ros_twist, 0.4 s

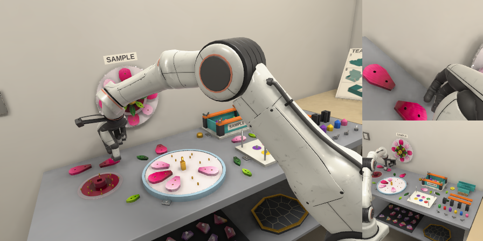R 763 321 21, 0 0 -100, 99 14 0, 28, tips 23 32 155, 23 101 156, 8 62 106, -14 57 94, -31 56 85. Base. Camera -64 338 426, 88 -34 -34, -39 -91 -11

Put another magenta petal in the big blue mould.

twist: {linear: {x: -0.002, y: 0.000, z: -0.040}, angular: {x: 0.00, y: 0.00, z: -0.02}}
gripper: {position: 0.028}
thumb: {thumb_x: 0.000, thumb_y: 0.000, thumb_z: 0.000}
index: {index_x: 0.000, index_y: 0.000, index_z: 0.000}
middle: {middle_x: 0.000, middle_y: 0.000, middle_z: 0.000}
ring: {ring_x: 0.000, ring_y: 0.000, ring_z: 0.000}
little: {little_x: 0.000, little_y: 0.000, little_z: 0.000}
cmd_vel: {linear: {x: 0.000, y: 0.000}, angular: {z: 0.000}}
